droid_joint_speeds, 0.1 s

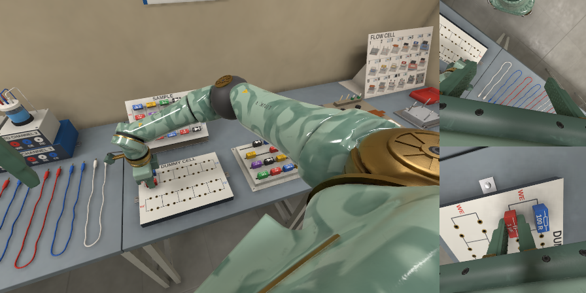R joints 83 20 -110 70 -113 77 -35, 520 -138 42, -1 0 -100, 90 -43 0, 16. L joints 140 25 -107 111 161 -98 106, 341 77 414, 0 0 -100, 0 100 0, 110. Torso joints 437. Base. Head -44 46. Camera 95 -56 595, 50 -48 -72, -69 -72 0

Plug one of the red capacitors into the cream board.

[-0.01, 0.02, 0.01, 0.01, 0.01, -0.02, -0.01, 1.00, 0.00, 0.00, 0.00, 0.00, -0.01, 0.01, 0.00, 0.00, 0.002, 0.000, 0.000, 0.00, 0.00, 0.00]
